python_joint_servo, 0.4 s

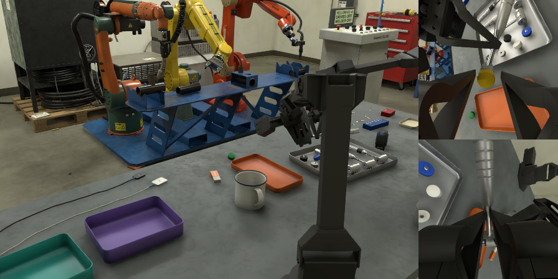R joints 41 32 72 49 73 5, 362 -10 140, -37 64 -67, -21 65 73, 7. L joints 46 14 99 39 30 67, 386 38 151, 22 -69 -69, -68 40 -62, 37. Camera -165 997 582, 64 -66 -39, -72 -70 1
right.servo_j([0.717, 0.565, 1.250, 0.864, 1.270, 0.085])
right.gripper.move(0.007)
left.servo_j([0.802, 0.236, 1.725, 0.686, 0.532, 1.177])
left.gripper.move(0.037)

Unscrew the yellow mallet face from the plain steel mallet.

right.gripper.move(0.000)
left.servo_j([0.802, 0.236, 1.723, 0.668, 0.539, 0.313])
